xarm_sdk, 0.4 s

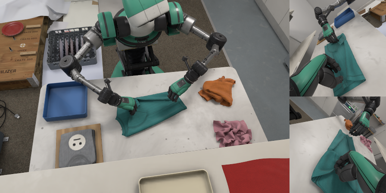R 579 -182 23, 0 0 -100, 4 100 0, 0, tips 16 50 119, 22 58 125, 4 57 124, -13 55 122, -28 57 110. L 580 80 70, 0 0 -100, -20 98 0, 16, tips 15 -31 124, 21 -62 126, 4 -62 126, -13 -62 122, -28 -64 110. Base. Camera 1168 -263 1093, -51 15 -85, 25 97 2
right.set_servo_cartesian([578.9, -182.5, 23.1, -180.0, 0.3, 177.9])
right.set_gripper_position(0)
right.move_thumb(15.7, 49.9, 118.8)
right.move_index(21.5, 57.6, 124.9)
right.move_middle(4.3, 56.6, 124.0)
right.move_ring(-12.6, 54.9, 121.7)
right.move_little(-28.0, 56.9, 109.6)
left.set_servo_cartesian([580.1, 80.0, 70.2, 180.0, -0.1, -168.3])
left.set_gripper_position(142)
left.move_thumb(15.1, -31.3, 124.4)
left.move_index(20.6, -62.1, 125.7)
left.move_middle(4.3, -62.4, 125.7)
left.move_ring(-12.6, -62.5, 121.8)
left.move_little(-27.8, -64.5, 109.6)
base.move(0.0, 0.0, 0.0)

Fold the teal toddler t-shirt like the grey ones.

right.set_servo_cartesian([578.6, -180.7, 22.9, -180.0, 0.3, 177.9])
right.move_thumb(18.6, 66.4, 110.6)
right.move_index(19.9, 40.2, 118.0)
right.move_middle(4.6, 48.2, 121.4)
right.move_ring(-12.6, 52.1, 121.7)
right.move_little(-27.9, 54.1, 109.6)
left.set_servo_cartesian([580.3, 80.0, 70.1, 180.0, -0.1, -168.3])
left.set_gripper_position(138)
left.move_thumb(15.0, -31.2, 124.5)
left.move_middle(4.3, -62.6, 125.7)
left.move_ring(-12.6, -62.6, 121.8)
base.move(0.0, -0.1, 0.0)
